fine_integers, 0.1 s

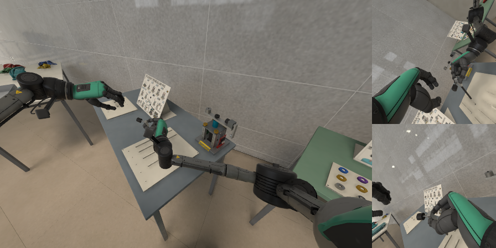R 597 63 1019, 70 67 -24, 71 -64 28, 2, tips 15 34 124, 16 56 126, 7 45 62, -10 43 56, -22 42 51. L 611 168 1116, 38 -46 -80, 5 88 -47, 26, tips 15 -27 124, 24 -67 125, 7 -68 126, -10 -40 67, -21 -39 59. Base. Head -12 34. Camera 116 -18 1374, 77 -17 -62, -20 -98 1
59729,6327,101921,-19524,-11489,-17323,176,1462,3393,12364,1621,5647,12580,674,4490,6236,-1004,4312,5564,-2195,4186,5070,61140,16766,111610,-686,26625,-6870,2555,1480,-2664,12408,2391,-6675,12496,661,-6762,12550,-1011,-3982,6652,-2146,-3915,5948,0,0,0,-2024,5991

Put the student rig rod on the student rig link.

59670,6523,101659,-19150,-11005,-16179,0,1867,5708,11454,2120,3121,11374,671,4495,6233,-1017,4340,5552,-2156,4186,5064,61147,16491,110772,-2381,27142,-7914,2508,1473,-2683,12410,2394,-6680,12494,687,-6787,12544,-1016,-3975,6655,-2110,-3910,5972,7,0,6,-2029,5992
